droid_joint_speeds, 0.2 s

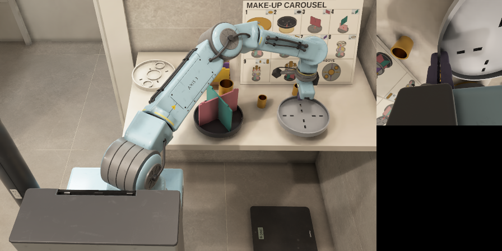R joints 28 73 -50 61 30 79 -6, 510 -498 65, 0 -1 -100, -100 0 0, 3. Torso joints 533. Camera -460 -169 996, 66 4 -75, 3 -100 -3

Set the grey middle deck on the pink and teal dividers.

[-0.39, -0.55, 0.07, 0.95, -0.07, -0.39, -0.56, 1.00, -0.001]
